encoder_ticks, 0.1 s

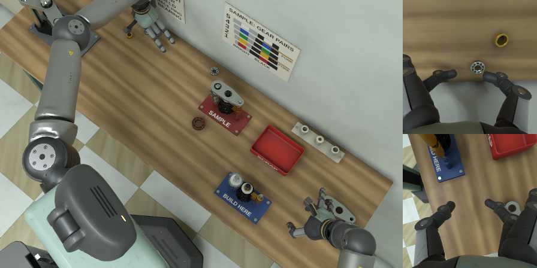R joints 81 62 -81 99 -73 18 129, 523 -256 96, 0 47 -88, 100 0 0, 58, tips 0 -38 145, 23 102 129, 0 37 147, -23 102 129. L joints 98 51 -125 48 -66 23 7, 596 589 34, 7 0 -100, -10 100 0, 45, tips 0 32 129, 23 -102 129, 0 -31 131, -23 -102 129. Torso joints 706. Base. Camera 154 -229 1448, 22 26 -94, 76 -65 0
2967,2752,1121,3176,1212,2250,3519,58,0,-38,145,23,102,129,0,37,147,-23,102,129,3160,2631,621,2599,1296,2305,2126,45,0,32,129,23,-102,129,0,-31,131,-23,-102,129,706,0,0,2048

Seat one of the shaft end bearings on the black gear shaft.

2967,2753,1121,3177,1212,2250,3519,59,0,-39,145,23,102,129,0,36,147,-23,102,130,3133,2649,628,2589,1354,2302,2059,45,0,32,129,23,-103,130,0,-31,131,-23,-102,130,706,0,0,2048
